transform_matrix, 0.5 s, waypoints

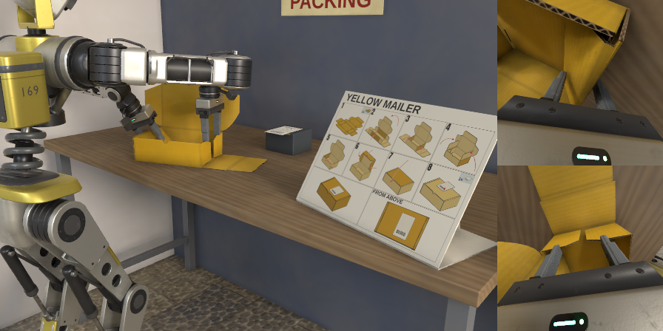R 472 -218 88, 2 0 -100, -99 -13 -2, 74. L 455 2 48, 46 -25 -85, -10 94 -33, 51. Base. Camera -802 -1037 438, 84 45 -29, 47 -88 -1
right matrix: 0.127 -0.992 0.020 0.472 -0.992 -0.127 0.001 -0.218 0.002 -0.020 -1.000 0.088; gripper: 0.074
left matrix: -0.885 -0.099 0.456 0.455 -0.236 0.938 -0.254 0.002 -0.402 -0.332 -0.853 0.048; gripper: 0.051
base: 0.000 0.000 0.000

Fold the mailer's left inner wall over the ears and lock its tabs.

right matrix: 0.130 -0.991 -0.002 0.471 -0.991 -0.130 -0.001 -0.219 0.001 0.002 -1.000 0.075; gripper: 0.075
left matrix: -0.899 -0.109 0.424 0.462 -0.118 0.993 0.003 0.018 -0.422 -0.047 -0.905 0.034; gripper: 0.018
